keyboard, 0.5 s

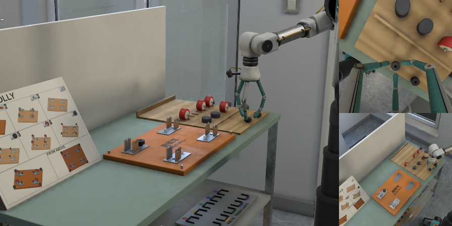R 315 598 2074, 0 100 0, 42 0 91, 41, tips 0 -27 199, 24 13 199, -23 14 199. Base. Camera 636, 0 27 96, 100 0 0

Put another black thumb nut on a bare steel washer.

> f3 s1 x30 thumb 0 9 0 index -9 -4 0 middle 9 -5 0
